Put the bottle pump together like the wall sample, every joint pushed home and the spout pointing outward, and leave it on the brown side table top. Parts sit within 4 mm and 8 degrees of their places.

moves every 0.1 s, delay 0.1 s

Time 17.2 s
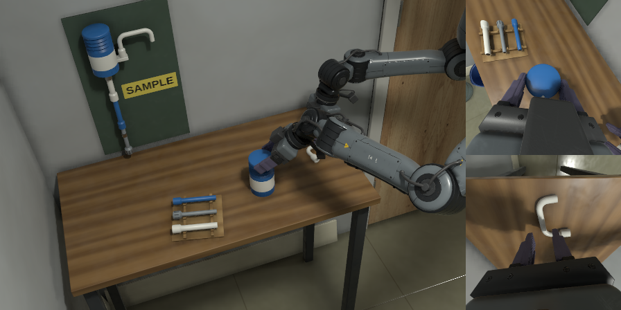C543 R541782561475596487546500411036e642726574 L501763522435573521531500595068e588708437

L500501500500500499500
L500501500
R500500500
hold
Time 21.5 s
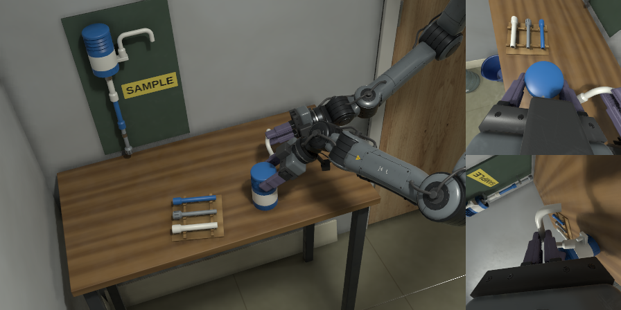C543 R505761539404516477520597484010e632723591 L502767508428569508511500599068e591708431

R495508476509501516500
R498507481506501511500
R499505488504501506500
R499503494
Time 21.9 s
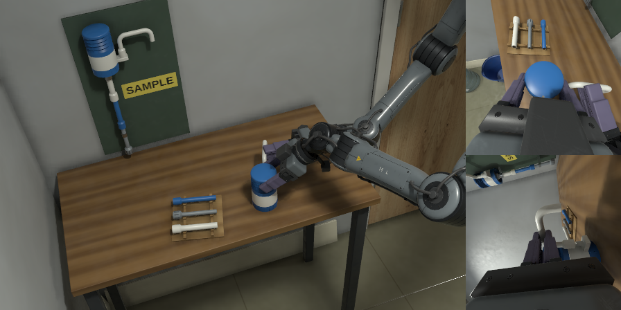C543 R503764529403494479494600499010e624722574 L502767508428569508510500599068e591708431

hold
hold
R501500500500500500500
R501500500
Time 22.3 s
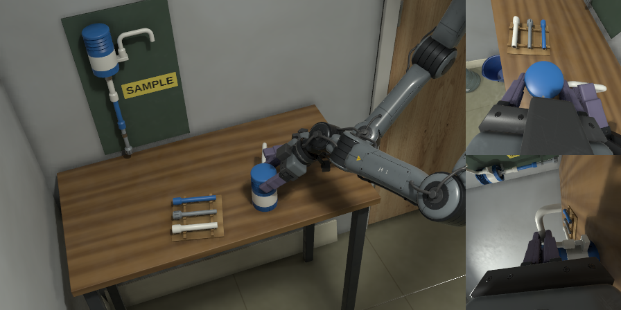C543 R502765527403492479492600501010e623721571 L502767508428569508510500599068e591708431

R500500501501499501500
R500500502
hold
R501502500
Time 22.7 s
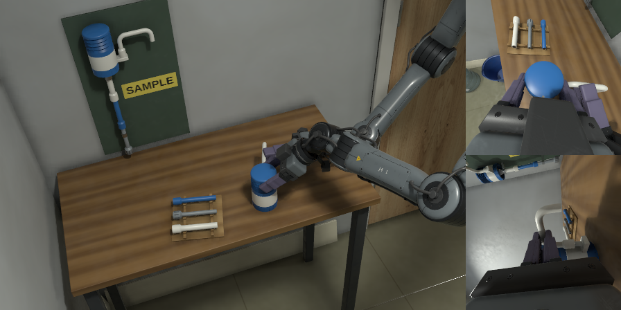C543 R502764528403491478491600501010e622721572 L502767508428569508510500599068e591708431

R501505499
R500507500
R501509500500500499500
R502509500
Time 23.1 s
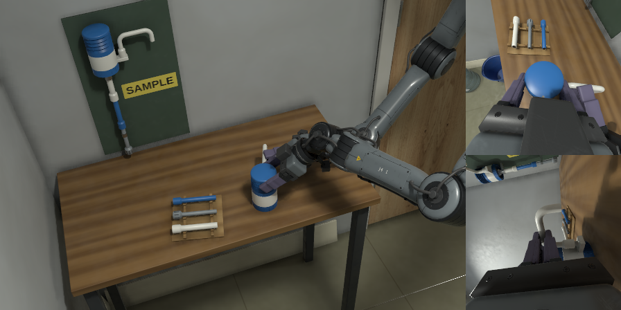C543 R503767528403491478491600501010e622721570 L502767508428569508510500599068e591708431

R502510501500500498500
R503511501501500497500
R504513502
R505515502502501496500
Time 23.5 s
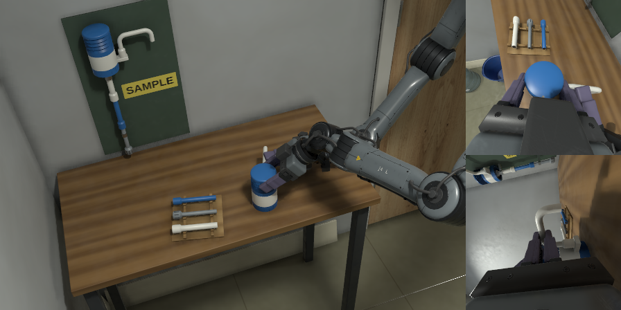C543 R503769528403491478491600500010e621720568 L502767508428569508511500599068e591708431

hold
R504513501
R502508500502500497500
R500503499502500499500
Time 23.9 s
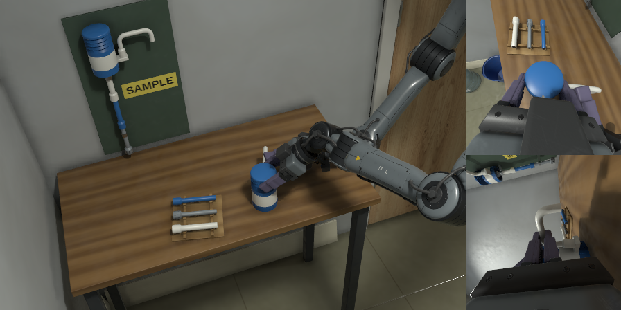C543 R503769528403491478491600500010e621720567 L501767508428569508511500599068e591708431

R499500499502499500500 L501505498500500499500
R498498499501499501500 L501506498
R499499500500500500500 L501505499
R500501500 L501503499
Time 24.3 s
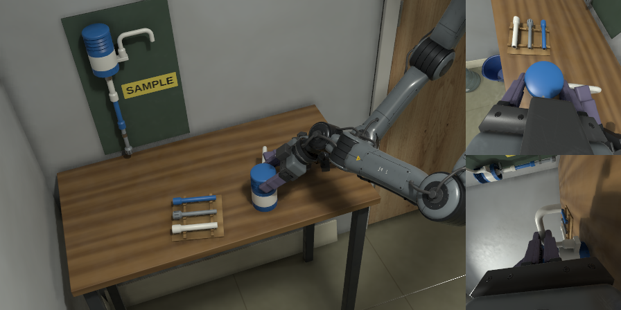C543 R502768528403491477491600501010e620720568 L501767508428569507510500599068e591708431

L501503499500500500500
hold
hold
R501501500500500500525
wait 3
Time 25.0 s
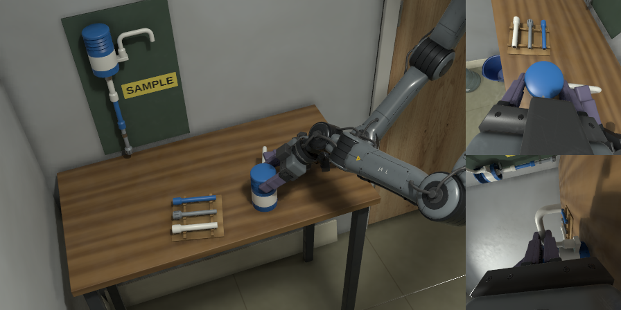C543 R502769528403491477490600501010e620720568 L501767508428569507510500599068e591708431

hold
hold
R501500500
R509501502
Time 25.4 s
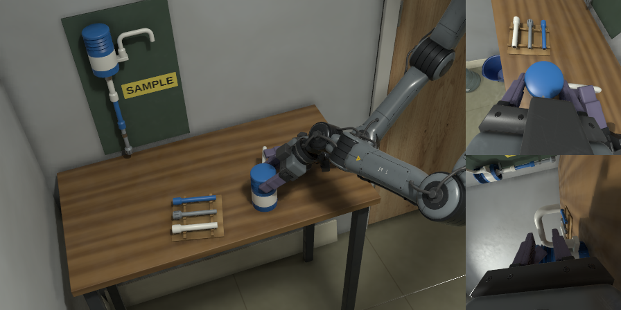C543 R502769528403491477491600501035e620720567 L501767508428569507510500599068e591708431

R517502504
R519502504
R514501502
R507500501500500500500
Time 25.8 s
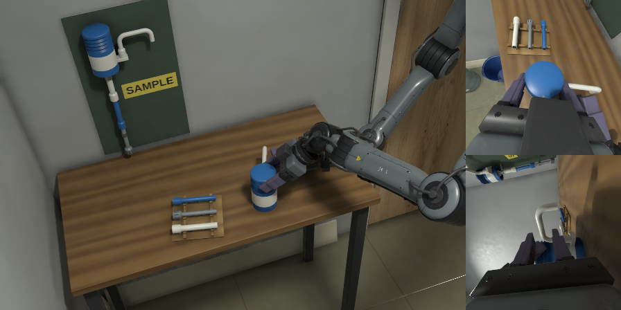C543 R508769529403491477491600501035e626722572 L501767508428568507510500599068e591708431

hold
hold
hold
hold
R500501501 L501503501500501499500 B500500501
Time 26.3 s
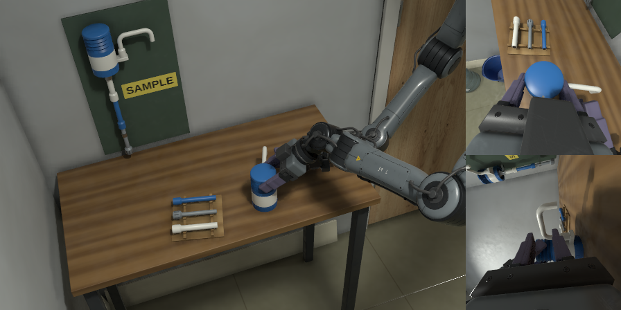C543 R510769529403491477491600501035e627723573 L501767508428569508510500599068e591708431

R501501503500501500500 L501503503 B500500503
R501500505 L501503506500501500500 B500500505
R502500508500502500500 L501503508500502500500e496499504 B500500507
R502500511 L501503510500502499500e496499505 B500500509
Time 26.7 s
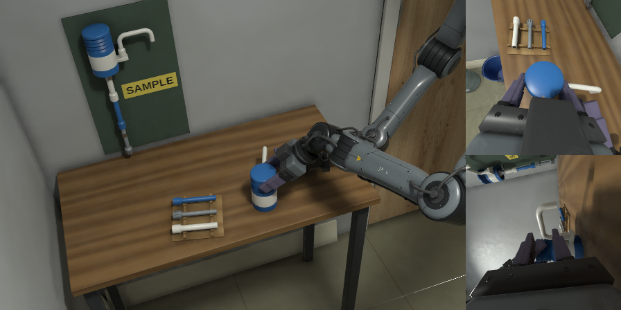C543 R510769529403491477491600501035e627723573 L501767508428569508510500599068e591708431

R502500511500502500500 L501503512500502500500 B500500511
R503500514500503500500 L502503514500503500500 B501500513
R503500515500503500500 L502503516500503499500 B501500515
R503501517500503500500 L501503518500504499500 B500500516
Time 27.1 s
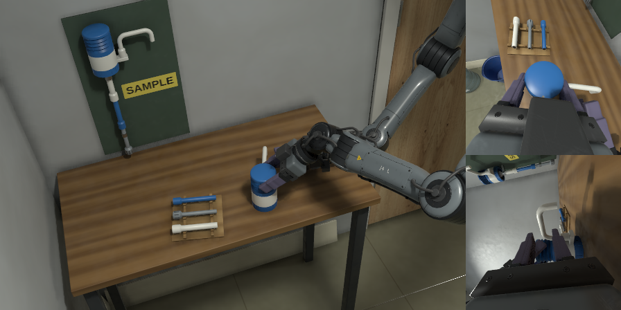C543 R510769530403491478491600501035e627724575 L501767508428568508511500599068e592708432

R503500518500504500500 L501503519500504500500 B500500518
R504501519500504500500 L502503521500504500500 B500500519
R503500520500504500500 L502503522500504499500 B500500520
R504500521500504500500 L502503523500505499500 B501500521
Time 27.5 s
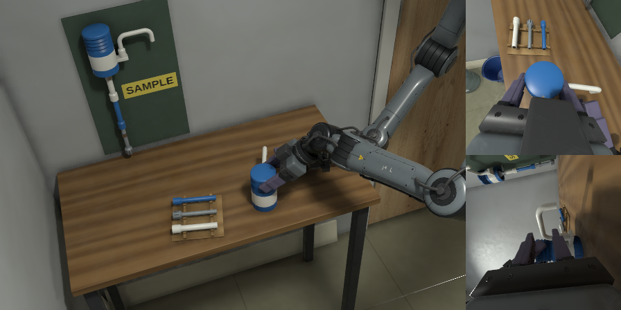C543 R510770530403491478491600501035e626724576 L501767508427568508510500599068e595708433

R505501522500505500500 L502503525500505499500 B501500522
R505500523500505500500 L502503525500505499500 B500500523
R504499524500505500500 L502503525500505500500e494497515 B500500523
R505501525500505500500 L502503526500505499500e493497515 B501500524
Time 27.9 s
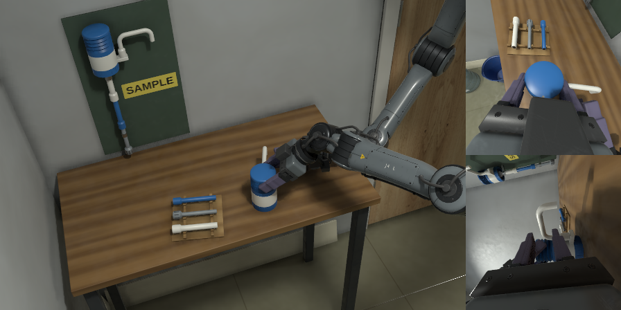C543 R510769529403491478491600501035e625725578 L501767508427568508511500599068e598708436

R504501524500504500500 L502503526500505499500 B501500524
R504500523500504500500 L502503526500505499500 B500500524
R505500524500505500500 L502503525500505499500 B500500523
R505500523500505500500 L502503524500505499500 B501500522
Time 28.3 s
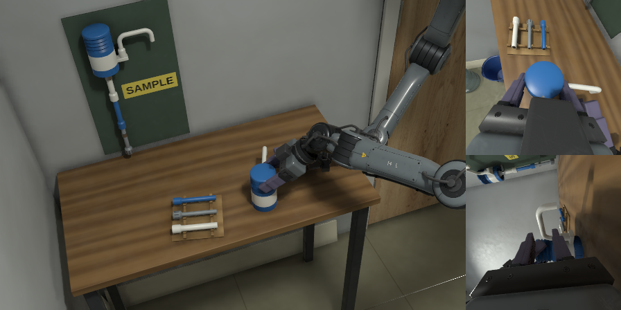C543 R510770530403491477491600501035e623725580 L501767508428569508511500599068e600707438

R504500522500505500500 L502503524500504499500 B501500522
R504500522500504500500 L502503523500504499500 B500500522
R504500520500504500500 L502503522500504499500 B500500521
R504501519500504500500 L502503521500504499500 B500500519
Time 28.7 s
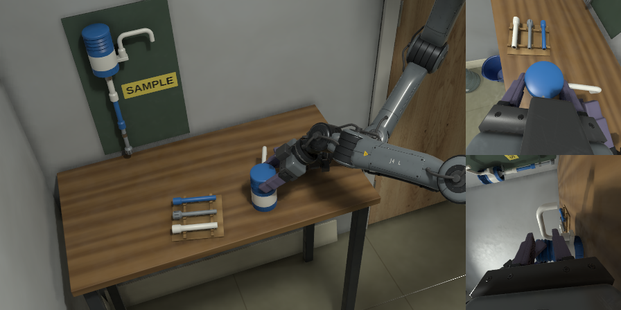C543 R510769530403491477491600501035e621725582 L501767508428569508510500599068e603707441

R504500517500504500500 L502503519500504499500 B501501518
R503500517500503500500 L502503518500504499500 B501501517
R503500515500503500500 L502503515500503499500 B500500515
R503500513500503500500 L501503513500502499500 B500500513
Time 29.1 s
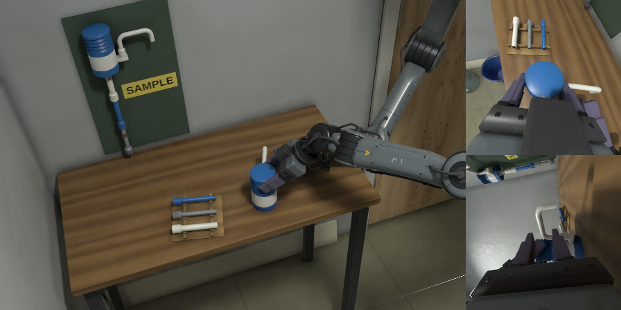C543 R509769529403492477491600501035e620725583 L501767507428569508511499599068e605706444

R503501511500502500500 L502503512499502499500 B500500512
R501500509500502500500 L502503510500502499500e496496506 B500500510
R501500508 L501503507500502499500e497497504 B500500508
R502501506500501500500 L501503505e498499504 B500500505
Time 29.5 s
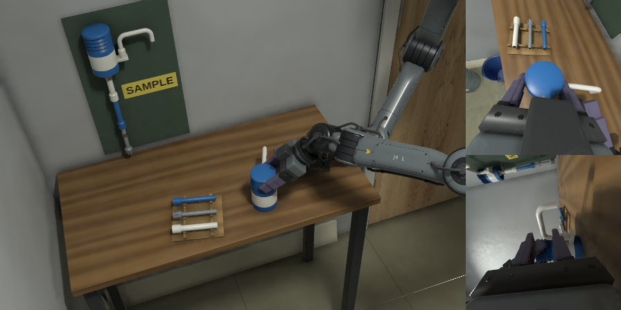C543 R510769529403491477491600501035e619725583 L501767507428569508510500599068e607705445

R501500504 L501503503 B500500503
hold
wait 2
L500500500500500500500
L500499500
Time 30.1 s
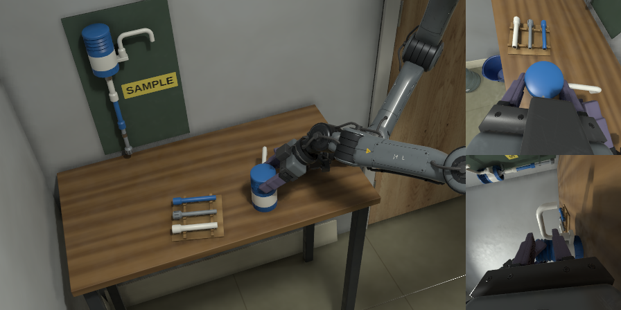C543 R510769529403491477491600501035e619725584 L501767507428569507510500599068e607705446

Re501504504 Le500504498
R500499500e501506507 Le500507496
Re502508508 Le500509496
Re502509508 Le500510496
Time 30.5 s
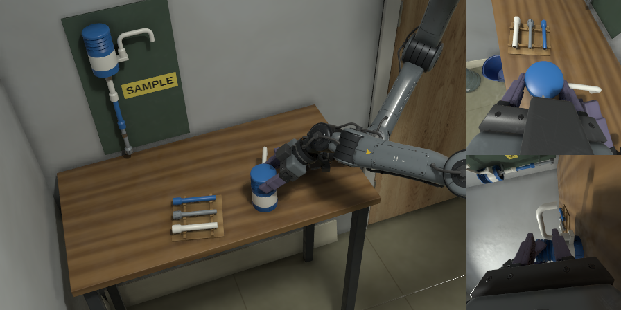C543 R510769529403492477491600501035e619726585 L501767507428569507510500599068e607706445

Re501511509 L500499500e499512495
Re501512510 Le499513494
Re502514511 Le499515495
R500499500e501515512 Le499517495
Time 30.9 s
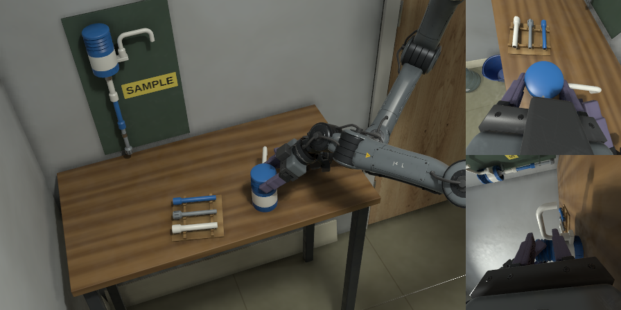C543 R510769529403492477491600501035e619731589 L501767507428569507510500599068e606711443

Re501516512 Le499518495
Re501516511 Le499519496
Re501517511 Le499519496
Re500517510 Le499519497
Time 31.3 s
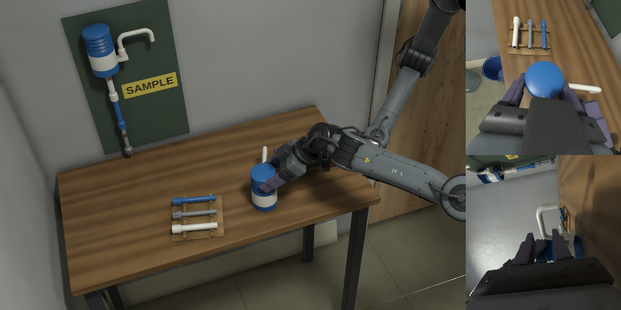C543 R510769529403492477491600501035e620738594 L501767508428569508510500599068e606719441

Re500517510 Le499519498
Re500517509 Le499519499
Re499517509 Le499519499
Re499517508 Le499519500
